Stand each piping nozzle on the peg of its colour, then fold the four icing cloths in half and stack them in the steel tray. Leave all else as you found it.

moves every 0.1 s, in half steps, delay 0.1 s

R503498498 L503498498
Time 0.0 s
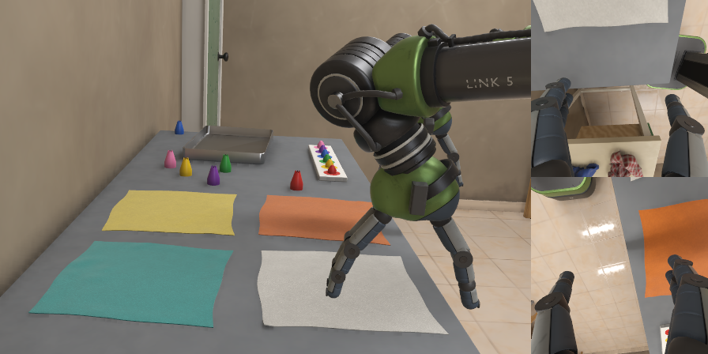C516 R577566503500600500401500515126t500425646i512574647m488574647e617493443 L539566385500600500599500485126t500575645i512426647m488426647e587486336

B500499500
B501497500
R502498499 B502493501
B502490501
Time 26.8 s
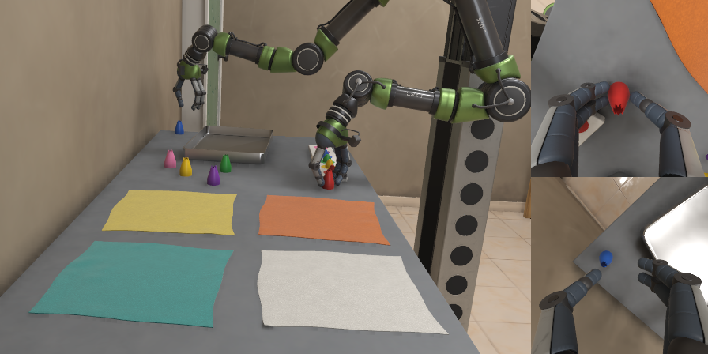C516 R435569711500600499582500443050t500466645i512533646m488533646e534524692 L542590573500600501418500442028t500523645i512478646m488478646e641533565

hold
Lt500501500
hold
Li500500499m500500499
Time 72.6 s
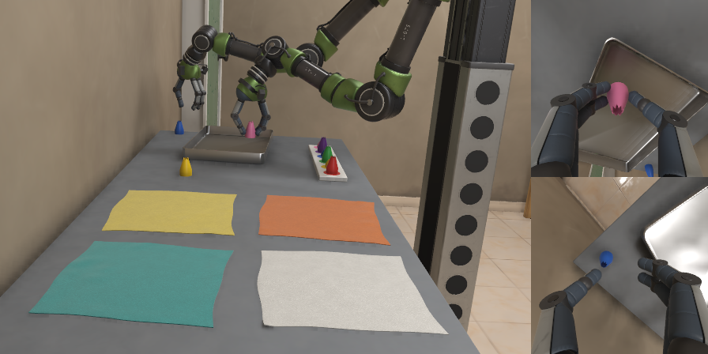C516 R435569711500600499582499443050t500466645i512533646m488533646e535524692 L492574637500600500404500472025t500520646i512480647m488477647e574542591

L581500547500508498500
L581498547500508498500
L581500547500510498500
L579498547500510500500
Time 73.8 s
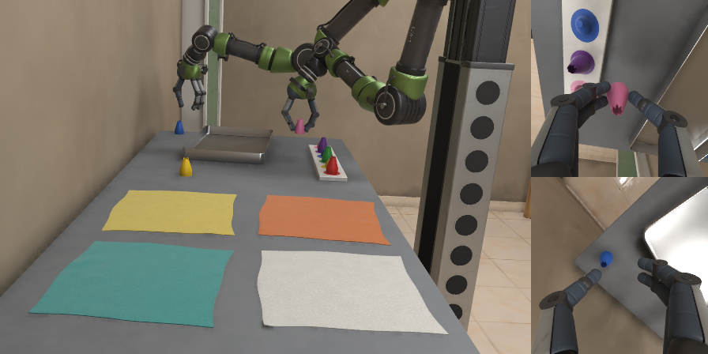C516 R435569712500600499582499443050t500466645i512533646m488533646e535524692 L530574660500600500401500486025t500520646i512480647m488477647e587544591

L569498539
L563500537
L558502533
L550510527
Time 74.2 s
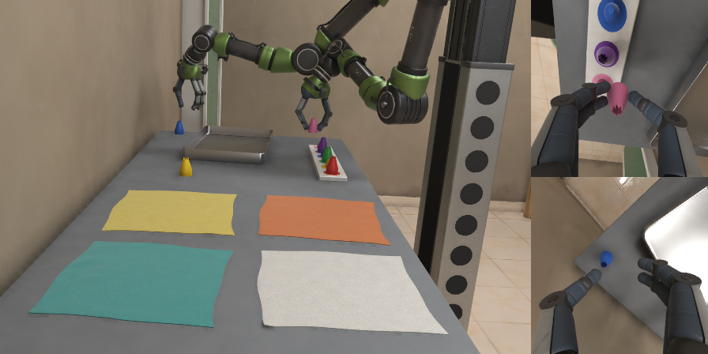C516 R435569711500600499582499443050t500466645i512533646m488533646e535524692 L540574667500600500401500488025t500520646i512480647m488477647e589544592

L540516523
L528522514
L518522508
L510520502
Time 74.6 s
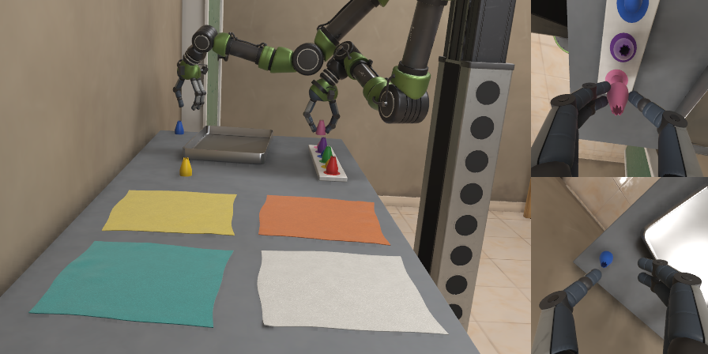C516 R435569712500600499582499443050t500466645i512533646m488533646e535524692 L546576671500600500401500488025t500520646i512480647m488477647e590543594

L506514500
hold
hold
hold
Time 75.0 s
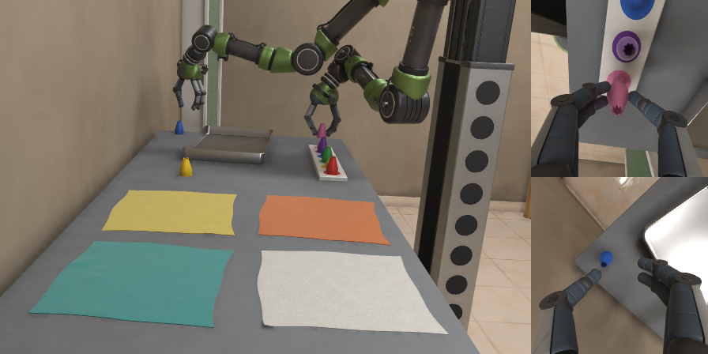C516 R435569711500600499582499443050t500466645i512533646m488533646e535524692 L547579671500600500401500488025t500520646i512480647m488477647e590544593

L502500498
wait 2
L502502498
L502504498
L500508498
L500512498
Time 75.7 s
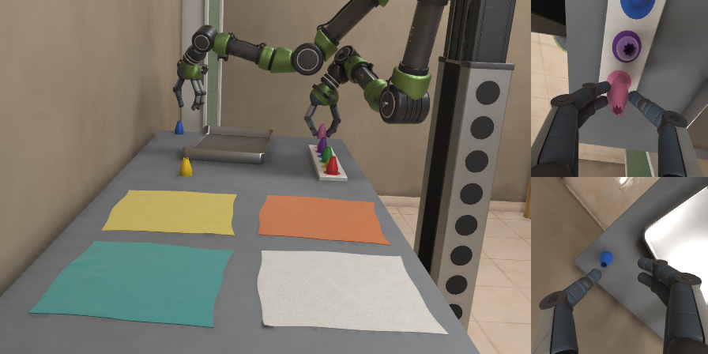C516 R435569712500600499582499443050t500466645i512533646m488533646e535524692 L547580671500600500401500488025t500520646i512480647m488477647e590544593

L500514496
L502514496
L502514496
L502514498
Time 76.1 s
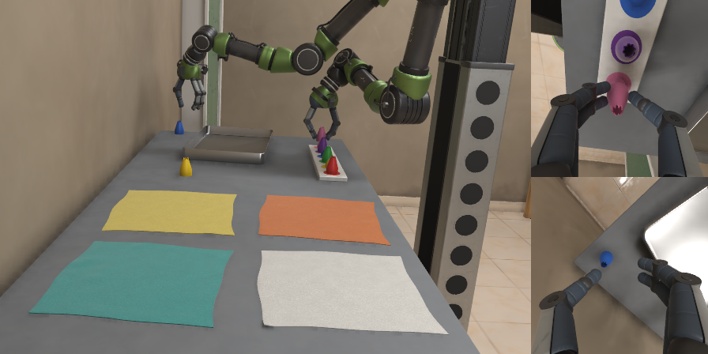C516 R435569712500600499582499443050t500466645i512533646m488533646e535524692 L547582671500600500401500488025t500520646i512480647m488477647e590544593

L502514498
L502514498
L502514498
L502514498
